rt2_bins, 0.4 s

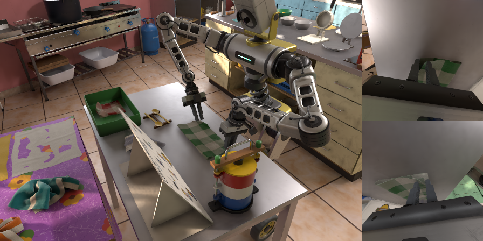R 273 -106 26, 9 58 -81, -100 8 -5, 17. L 293 138 25, 14 -10 -99, 98 -9 15, 17. Base. Camera 920 800 757, -43 -71 -56, -84 53 -4

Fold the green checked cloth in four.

0 117 128 130 130 153 128 216 116 129 130 129 148 128 215 128 128 128
